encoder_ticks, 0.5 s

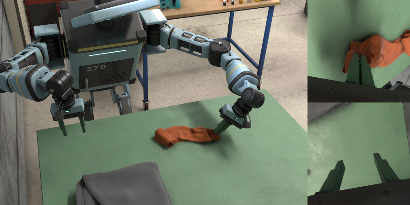R joints 129 39 -82 86 99 -98 -123, 574 -216 174, 2 11 -99, -15 -98 -11, 58. L joints 117 48 -96 53 128 -90 -15, 589 366 33, -17 -56 -81, -25 -77 59, 2. Torso joints 351. Base. Camera 1702 -267 1091, -77 24 -59, 30 95 0
3521,2493,1112,3024,3174,931,649,58,3384,2593,961,2651,3504,1019,1872,2,351,0,0,2048

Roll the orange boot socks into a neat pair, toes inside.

3521,2493,1112,3025,3174,931,649,58,3397,2570,958,2610,3481,977,1825,2,351,0,0,2048
